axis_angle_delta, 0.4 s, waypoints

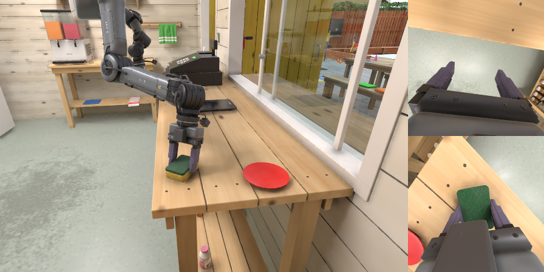R 63 -699 925, -26 -17 -95, -54 84 0, 62. L 210 104 976, 8 -18 -98, -40 -91 14, 94. Base. Camera -187 -1263 1312, 45 78 -43, 86 -51 -1

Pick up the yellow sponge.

right position: -0.1 -0.1 -0.1; gripper: 4.7
left position: 0.0 0.0 0.0
base: 0.0 0.0 0.0
